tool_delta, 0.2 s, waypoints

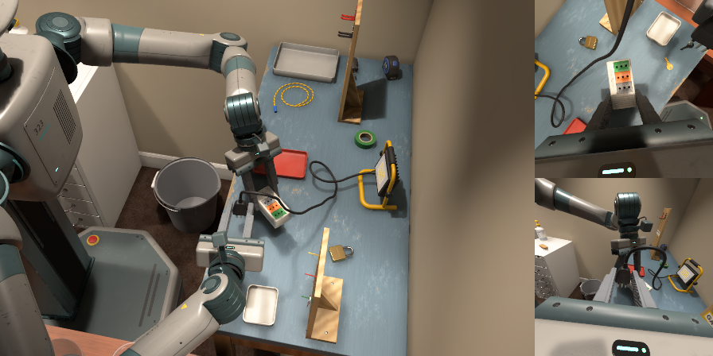R -47 914 614, 9 31 95, 100 0 -9, 35. L 9 1036 726, 21 94 -29, -82 0 -58, 50. Camera 1131, 1 79 61, 100 -1 0

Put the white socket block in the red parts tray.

R500500500500500500465 L501515494491500523490
